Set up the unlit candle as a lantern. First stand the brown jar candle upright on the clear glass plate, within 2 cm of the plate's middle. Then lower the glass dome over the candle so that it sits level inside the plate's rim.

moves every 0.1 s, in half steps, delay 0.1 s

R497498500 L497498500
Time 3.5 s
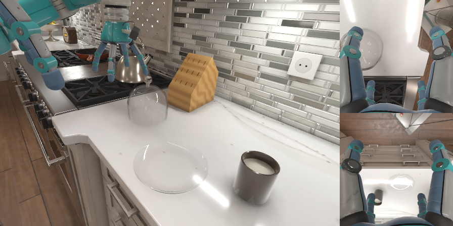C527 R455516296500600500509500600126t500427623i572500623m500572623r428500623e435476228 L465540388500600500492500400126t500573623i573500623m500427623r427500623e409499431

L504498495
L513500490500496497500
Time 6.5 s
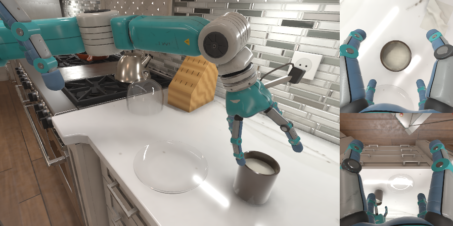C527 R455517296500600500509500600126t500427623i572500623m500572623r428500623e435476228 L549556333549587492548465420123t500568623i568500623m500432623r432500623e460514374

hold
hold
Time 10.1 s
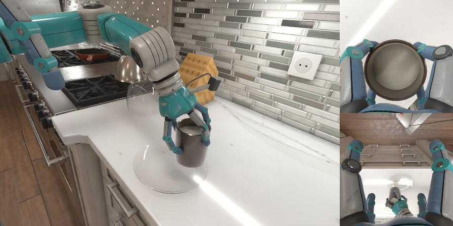C527 R455517296500600500509500600126t500427623i572500623m500572623r428500623e435475228 L514566346546589493552467421077t500543622i544500623m500452623r453500623e447511405

L453510517i450498475m499553475r552498476e479498527
L473506509i450498475m499553475r552498476
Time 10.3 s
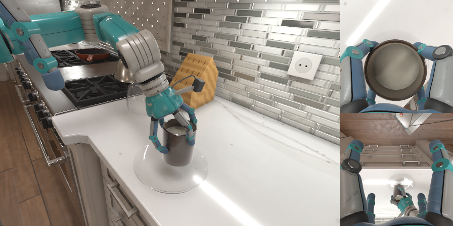C527 R455516296500600500509500600126t500427623i572500623m500572623r428500623e435476228 L507568348545589493552468421077t500543622i543500623m500452623r453500623e443511410

L485502503502500501500i450497475m499553475r552497476
Li450497475m499553475r552497476
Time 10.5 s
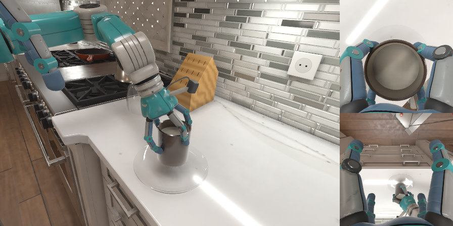C527 R455517296500600500509500600126t500427623i572500623m500572623r428500623e435476228 L505569349544589493552468421077t500543622i544500623m500452623r453500623e442511412

Li450497475m499553475r552497476
Li450497475m499553475r552497476
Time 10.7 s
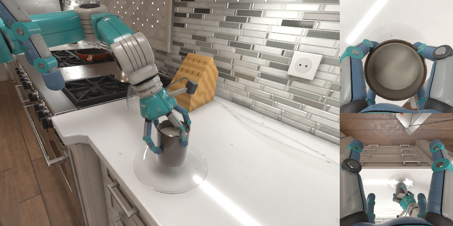C527 R455516296500600500509500600126t500427623i572500623m500572623r428500623e435476228 L505569349544590493552468421077t500543622i544500623m500452623r453500623e442511412

Li450497475m499553475r552497476
L497500500i450497475m499553475r552497476
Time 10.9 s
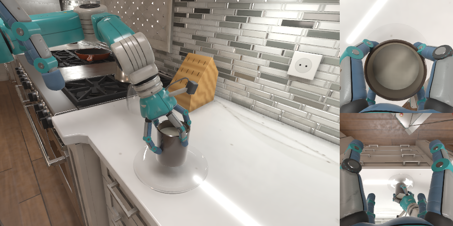C527 R455516296500600500509500600126t500427623i572500623m500572623r428500623e435476228 L505569349544590493552469421077t500543622i544500623m500452623r453500623e442511412

L499508502i450497475m499553475r552497476
L499518502i451497475m499553475r552497476
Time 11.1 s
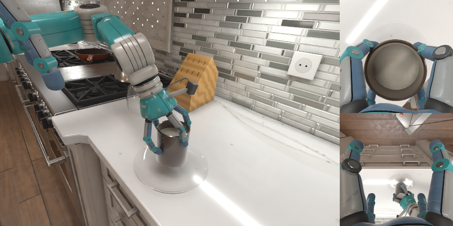C527 R455516296500600500509500600126t500427623i572500623m500572623r428500623e435476228 L505570349544590493552468421077t500543622i544500623m500452623r453500623e442511412

L497524500i451497475m499553475r553496476
L497522500i451496475m499554475r553496476
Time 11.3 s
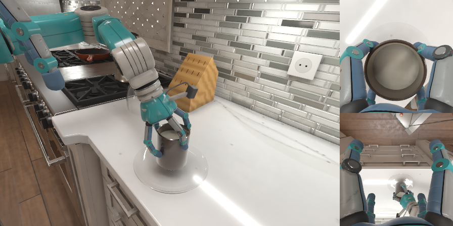C527 R455517296500600500509500600126t500427623i572500623m500572623r428500623e435476228 L505572349544590493552469421077t500543622i543500623m500452623r453500623e442512412

L497514500i451496476m499554475r553496476
L497510500i451496476m499554475r553496476
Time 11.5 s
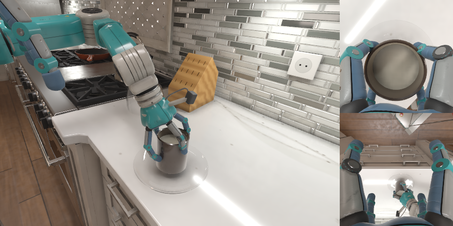C527 R455517296500600500509500600126t500427623i572500623m500572623r428500623e435476228 L505575349544590493552468421077t500543622i543500623m500452623r453500623e443514412

L497510500t500478496i460498485m499544485r543498486
Lt500492499i485499498m499516498r516499498
